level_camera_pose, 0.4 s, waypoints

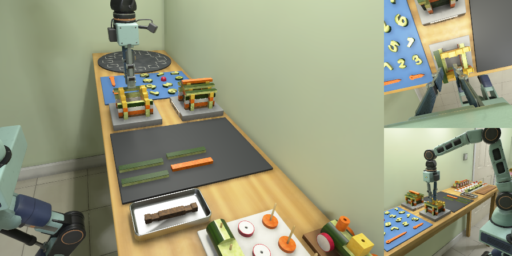R -191 319 801, 1 100 0, 38 -1 -93, 30. Base. Camera 448, 3 53 85, 100 -5 0
R452580450501600500538499407030 B500500500

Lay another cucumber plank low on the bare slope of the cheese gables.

R463585414500600500537499407030
